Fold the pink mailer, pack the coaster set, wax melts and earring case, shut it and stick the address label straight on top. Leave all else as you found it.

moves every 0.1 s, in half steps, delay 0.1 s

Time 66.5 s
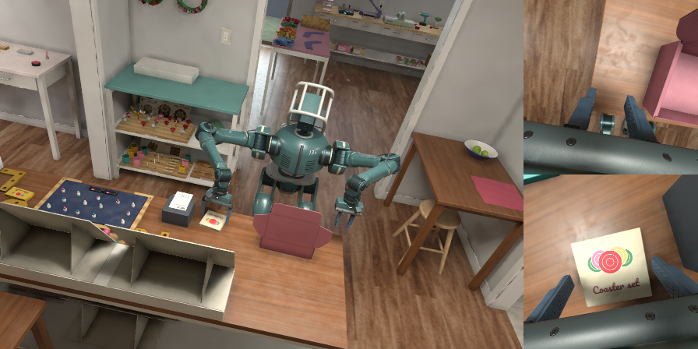C537 R491805562492597475404500529110e468742644 L633777544497598483401500515040e687726607

R500510497
hold
R500500500500502500460
R500500500500502500460
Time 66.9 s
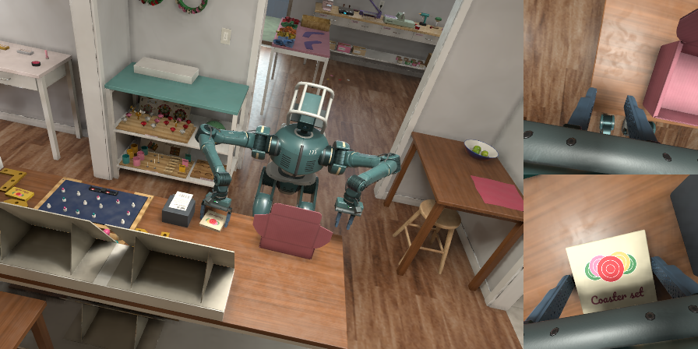C537 R491809561492597475404500529110e468743643 L633777544497599483401500515040e687726607

R500500500500500500460
R500500500500500500460
R500492500500500500490
R499452502500500500490
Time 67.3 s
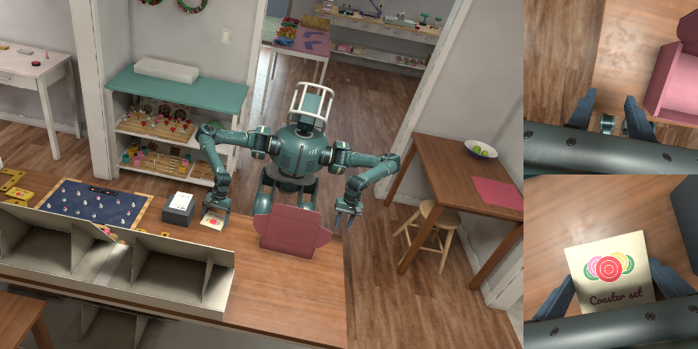C537 R491809561492597475405500530099e468743643 L633777544497599483401500515040e687726607

R502410501500500500490
R509388502
R521394499503498500500e518458497
R555424495504496498500e530456478
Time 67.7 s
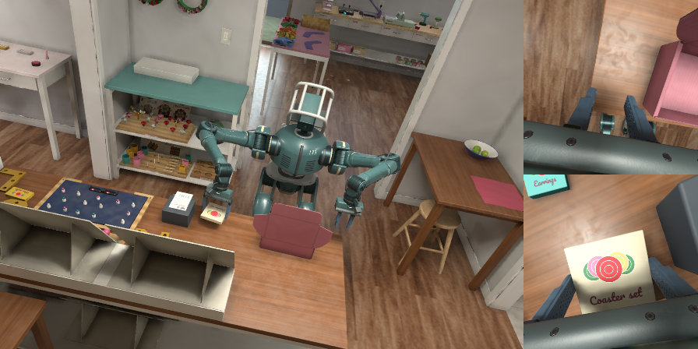C537 R492793561492597475405500530099e469739644 L633777544497599483401500515040e687726607

R590458493507494498500e538462462
R608482490507492498500e544470451
R612492488507492498500e548476449
R612498488505494497500e554478449
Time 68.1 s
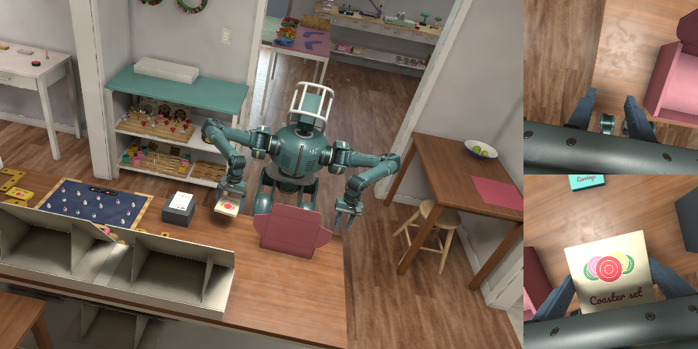C537 R508782559494598479403500526099e477731637 L633777544497599483401500515040e687726607

R612500485503494497500
R612502482498494499500
R613504480497496500500
R610506478497496500500
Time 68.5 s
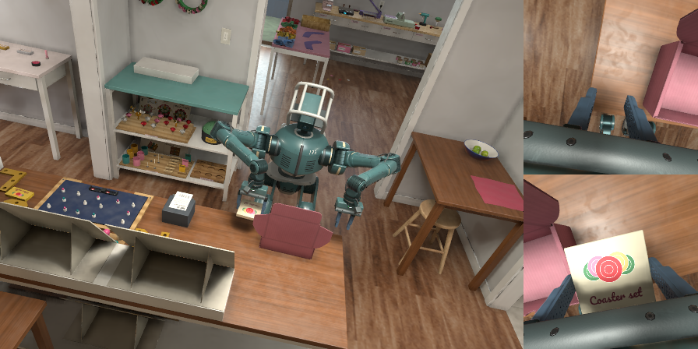C537 R532782556496598481402501522099e489727626 L633777544497599483401500515040e687726607

R610506478496494502500e576488456
R611506476494496501500e582490458
R611504476494496501500e584496462
R608504477494496501500e587504465
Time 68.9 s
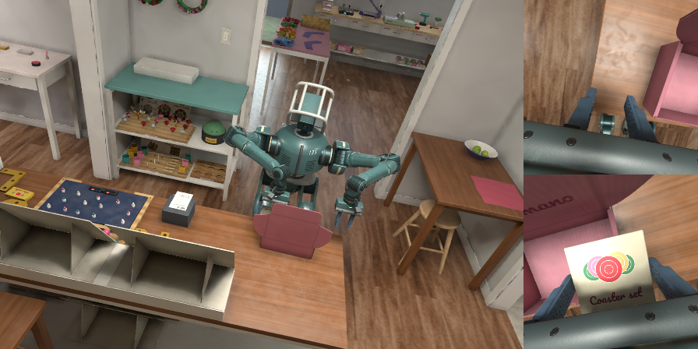C537 R556783551496597478402500519099e506725616 L633777544497598483401500515040e687726607

R602506479494496501500e585506471
R564504487
R522500495
hold
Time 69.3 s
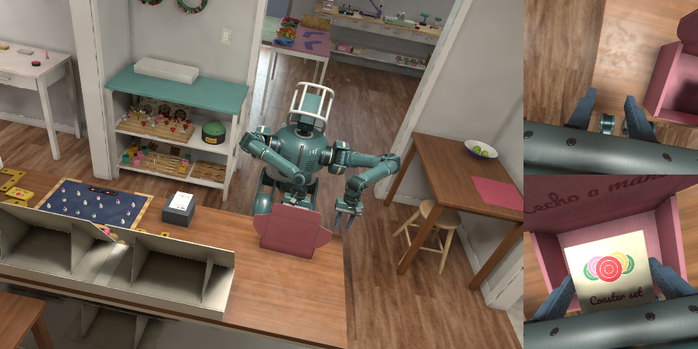C537 R576784546495597475401500516099e523726610 L633777544497599483401500515040e687726607

hold
hold
hold
R499498502
R500496503
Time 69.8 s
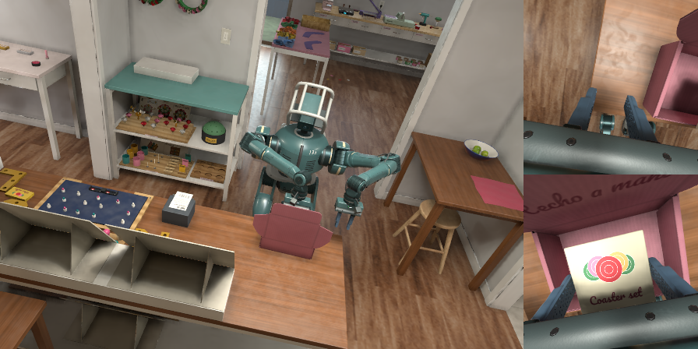C537 R576784546496597474401500516099e522726610 L633777544497599483401500515040e687726607

R500496503
hold
hold
R498536483500498500500 L484502510498484499515
R497574469500496500500 L468504521496468499530
